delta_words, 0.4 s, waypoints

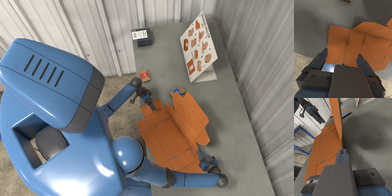R 217 1556 454, -39 40 83, 91 26 31, 2. L -77 1556 783, 34 92 -19, 44 -34 -83, 94. Base. Camera 2404, -6 88 47, 100 6 0

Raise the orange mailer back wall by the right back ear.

R left 7 down 1 near 4 tipaway 8 ccw 9 tipright 13 close 2 L right 0 B500500500
